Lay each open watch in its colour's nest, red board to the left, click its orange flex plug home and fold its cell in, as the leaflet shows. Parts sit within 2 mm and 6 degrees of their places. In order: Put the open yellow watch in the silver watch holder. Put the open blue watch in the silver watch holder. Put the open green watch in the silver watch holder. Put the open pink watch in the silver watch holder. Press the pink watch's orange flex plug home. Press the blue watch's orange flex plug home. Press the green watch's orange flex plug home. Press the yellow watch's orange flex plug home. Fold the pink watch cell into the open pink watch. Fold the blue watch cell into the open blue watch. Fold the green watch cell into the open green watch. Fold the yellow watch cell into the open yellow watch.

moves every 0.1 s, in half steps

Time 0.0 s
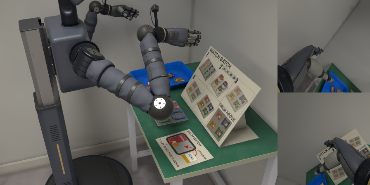C533 R550634572540538584591495459096t515488623i521606624m504606625r487607622l472604602e517664477 L492654690586540467465497406096t515512623i521394624m504394625r487393622l472396602e407707676

hold
Lm500502500
Li498500500m500519499r500511501l500502501
Li496500500m500544485r500542494l502524507
Li495500500m502555462r502563467l506554496
Lm502540457r503550448l507561468
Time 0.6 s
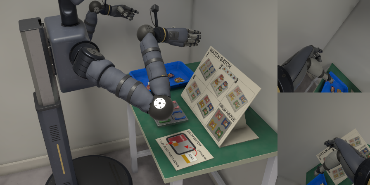C533 R550634572540538584591495459096t515488623i521606624m504606625r487607622l472604602e517664477 L492654690586540467465497406080t515512623i517394624m504440609r488438613l474424609e407707676

Li498500500m502517470l505538455
Lm501504487l501511465
Lm500501494l500500486
Lm500500495r500500498l501500496
Lr500499496l501499497 B499500497
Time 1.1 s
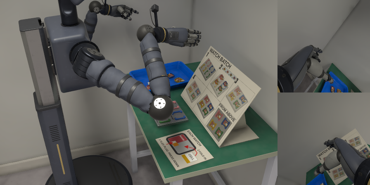C533 R550634572540538584591495459096t515488623i521606624m504606625r487607622l472604602e517664477 L492654690586540467465497406072t515512623i515395624m506457575r490460570l479462562e407707676

Lr500500498l501500498 B496500489
Lr500500498l500499499 B493500478
R497498496 L499498497r500500498l500499499 B489500466
R498498495 B486501456
L499498497 B483501447
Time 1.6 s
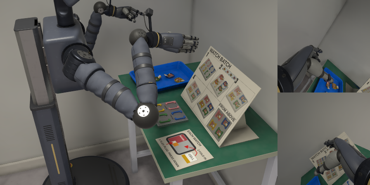C533 R545634554549538578586495448096t515488623i521606624m504606625r487607622l472604602e503664466 L501654679581540457454497411072t515512623i515394624m506456574r490460566l479461560e413707675

B480501440
R498500499 L501500498 B478501434
B476502428
B475502424
B474502423
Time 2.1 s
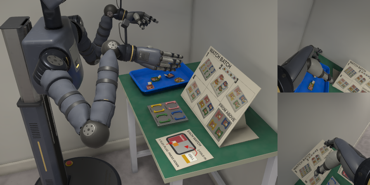C533 R524634517568538563569495428096t515488623i521606624m504606625r487607622l472604602e462664444 L515654649567540437433497426072t515512623i515394624m506456574r490460566l479461560e429707669

B474502423
B474502423
B475502425
B477502430
R500500500 B479502436
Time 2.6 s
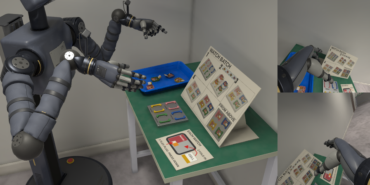C533 R492634486583538541546495411096t515488623i521606624m504606625r487607622l472604602e411664433 L520654615547540421415497448072t515512623i515394624m506456574r490460566l479461560e443707658

B481501443
B483501451
L499500502 B486501459
L499500502 B490501468
R504500502 L501500503 B494501480
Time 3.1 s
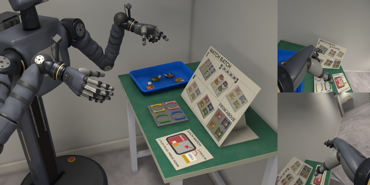C533 R471634474588538528532495405096t515488623i521606624m504606625r487607622l472604602e379664434 L519654597534539415408497462072t515512623i515394624m506456574r490460566l479461560e451707650

B497500491
R505500503 L503502504
hold
R500500500
hold
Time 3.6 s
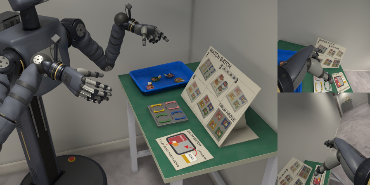C533 R470634473589538527530495405096t515488623i521606624m504606625r487607622l472604602e377664434 L519654596533540414407497463072t515512623i515394624m506456574r490460566l479461560e451707649

hold
hold
hold
L511514514508498506500t500494502i500506502
L523532531517496510500t500488501i500511501
L536552550526494515500i500512501
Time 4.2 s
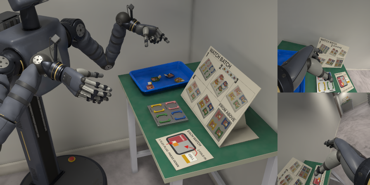C533 R470634473589538526530495405096t515488623i521606624m504606625r487607622l472604602e377664434 L521658599532546417408496462063t515506625i515401626m506456574r490460566l479461560e451706652

L545566563534490521500t500489500i500511500
L552574569538488522500t500489500i500512500
L554578569540486523500t500488500i500512500
L553580571543486522500t500494500i500505500
L554580569542484520500t501479498i501519498m500500498r500499498l500500498
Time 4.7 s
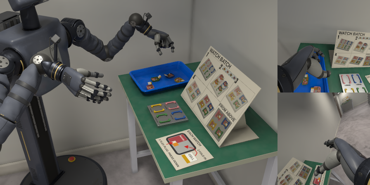C533 R470634473589538526530495405096t515488623i521606624m504606625r487607622l472604602e377664434 L533677616528574439413493451038t515490625i515418625m506456574r490460566l479461560e451697663

L551586566539484516500t500497500i500502500m500500501r499500500l500501500
L545594559535486514500t501485498i501515498m500500499r500500499l500500499
L536596546528488511500t499507500i499492500m500500501r500500501l500500501e495492511
L525594532521492508500i499493500e489502504
L514574518512496503500t499509501e487510499
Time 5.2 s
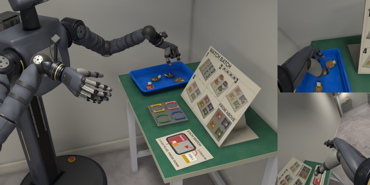C533 R470634473589538526530495405096t515488623i521606624m504606625r487607622l472604602e377664434 L546705634521593471420499440028t515483624i515423625m506457574r490460566l479461559e450694667

L505550504506498501500
L500526500
hold
hold
hold
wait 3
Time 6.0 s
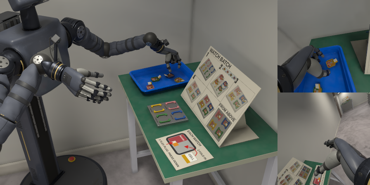C533 R470634473589538526530495405096t515488623i521606624m504606625r487607622l472604602e377665434 L546712635521594473421500439033t515487625i515420625m506456574r490460566l479461559e449695666

L512518499
L523538498
L529552496
L527556495
L517550497
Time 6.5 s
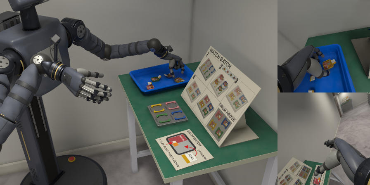C533 R470634473589538526530495405096t515488623i521606624m504606625r487607622l472604602e377665434 L552722634521594473421500439033t515486625i515420625m506456574r490460566l479461559e450698663

L507540499
L503526499
L500516500
L500508500
hold
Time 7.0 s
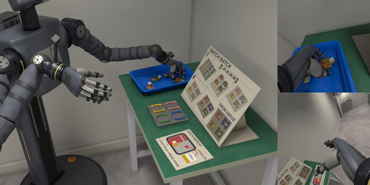C533 R470634473589538526530495405096t515488623i521606624m504606625r487607622l472604602e377665434 L553728634521594473421500439033t515486625i515420625m506456574r490460566l479461559e449700661

hold
Lt500495500i500504500
Lt500494500i500505500
Lt500494500i500505500
Lt500495500i500504500
Lt500496500i500504500
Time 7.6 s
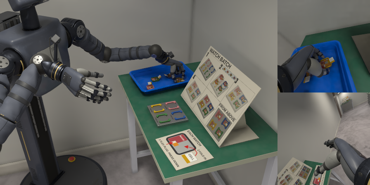C533 R470634473589538526530495405096t515488623i521606624m504606625r487607622l472604602e377665434 L553729633521594473421500439025t515481625i515425625m506457574r490460566l479461559e449700661

Lt500496500i500504500
Lt500495500i500504500
Lt500494499i500505500
Lt501488497i502511498m500500497r500500497l500500498
Lt501483496i502517496l501500497
L500496500t501484496m500500497r500500497
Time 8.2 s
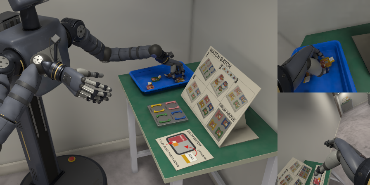C533 R470634473589538526530495405096t515488623i521606624m504606625r487607622l472604602e377665434 L553729634521594473421500439020t515477624i516428625m506456572r490460564l479461558e449700661

L498476499t501482496i502518496m500500497r500500497l501499497
L495450491501502498500m500500497r500500497
L483434466508506497500m500500497r500500497l500500498e515480511
L469430439515512496500m500500497r500500497l500500498
L455444413519514491500
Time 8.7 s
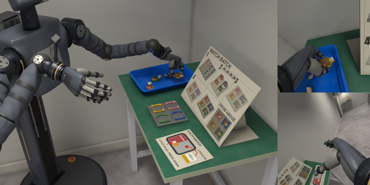C533 R470634473589538526530495405096t515488623i521606624m504606625r487607622l472604602e377664434 L550718629522595476419504441019t515477624i516428626m506456568r490460560l479460554e452697663

L446464393523512489500m500500497r500499498l500499498
L442478384522512491500
L443488382518514495500
L444496383510516502500t502483495m500499498r499499499l500499499e534520443
L445500386504516511500e536520433
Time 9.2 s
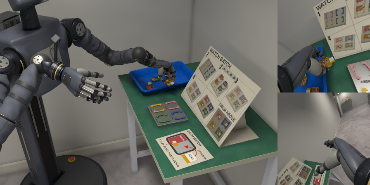C533 R470634473589538526530495405096t515488623i521606624m504606625r487607622l472604602e377664434 L534710597526596491413520456020t515477624i516428626m506456564r490459557l478459552e458702651

L445506388500518520500e531522424
L447514391495520524500t502483496r500499499e524520421
L455528404496520522500e512520433
L462540420496518518500e501518450
L476544451497512512500
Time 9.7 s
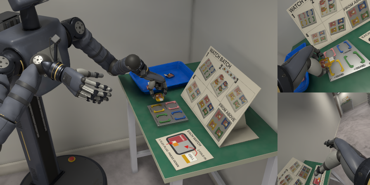C533 R470634473589538526530495405096t515488623i521606624m504606625r487607622l472604602e377665434 L520716569507599487404503471020t515477624i516428626m506455563r490458556l478458551e463707633

L491540482499506506500
L499526497
L500508500
hold
hold
hold
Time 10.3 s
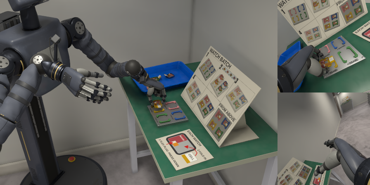C533 R470634473589538526530495405096t515488623i521606624m504606625r487607622l472604602e377665434 L519721567503599487403500474020t515477624i516428626m506455563r490458556l478458551e461709633

hold
hold
L498506499500498500500
L499512497
L499514497501498498500
L500512496t503483496i501518495
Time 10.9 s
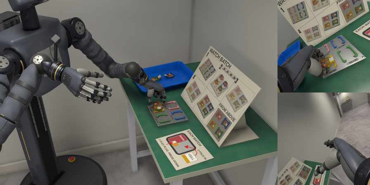C533 R470634473589538526530495405096t515488623i521606624m504606625r487607622l472604602e377665434 L518724566504599487404501472020t515477624i516428626m506455563r490458556l478458551e460709632

L501506494
L502502492
L502500492498500499500
L503502493496500500500
L501502498490500498500
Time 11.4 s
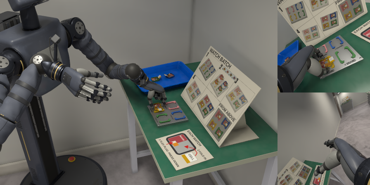C533 R470634473589538526530495405096t515488623i521606624m504606625r487607622l472604602e377665434 L519724564505599485404500472020t516477624i514429625m506455563r490458556l478458551e460710631

L499504502483500494500
L500506504478500494500
L499506506478500494500
L497506505483500494500
L498506504490500498500t501482496i503517496
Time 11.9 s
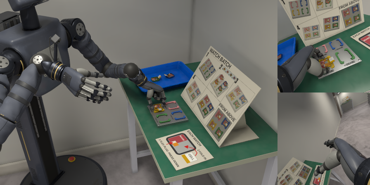C533 R470634473589538526530495405096t515488623i521606624m504606625r487607622l472604602e377665434 L519726565509594468404500472020t516477624i514429625m506455563r490458556l478458551e453712638

hold
L499500502498500499500
hold
L500500500
Lt500486497i501513497
Lt500495499i500505499
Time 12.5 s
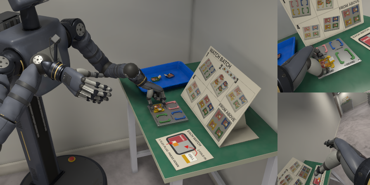C533 R470634473589538526530495405096t515488623i521606624m504606625r487607622l472604602e377665434 L519726565510594467404500473021t516477624i515429625m506455563r490458556l478458551e452712639

L500498500t500501500i500499500
L500496500t500502500i500498500
L500492500t500503500i500497500
L501476503503502499500t500504500i500496500
L502458510505510498500t500507500i501494500m500501505r500500503l500501501
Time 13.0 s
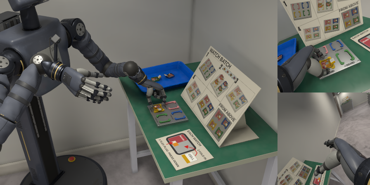C533 R470634473589538526530495405096t515488623i521606624m504606625r487607622l472604602e377665434 L519723565510594468404501473026t515481624i514425625m506455563r490458556l478458551e453711639

L510448536514524498500m500502507r500501504l501502505e534462545
L516448565522538499500t500503500m500501508r500500505l500501504
L524458591525544503500m500500506r500500504l500501503
L526472605524546509500m500499504r500500503l500500502
L528484610524546511500
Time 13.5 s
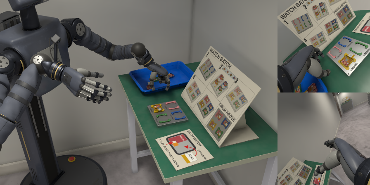C533 R470634473589538527530495405096t515488623i521606624m504606625r487607622l472604602e377664434 L523712585500599484400501507033t515486624i515420625m506457573r490458562l478460556e460695658

L528488610520544509500m500500501r500500502l501500502
L527492612516542503500m500500501
L524496613514542498500l500500502e460440565
L524500613513542491500r500501501e450466550
L524504613512542484500e444490534
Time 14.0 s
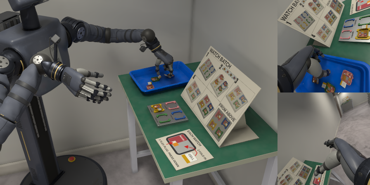C533 R470634473589538527530495405096t515488623i521606624m504606625r487607622l472604602e377665434 L531710619498600502413497549033t515486624i515420625m506456574r490459565l478460559e452678678

L522508612512544479500r500501501l501501501
L521514611514548476500r500501501
L518524599516548479500
L515534580518544484500
L511538547515530492500
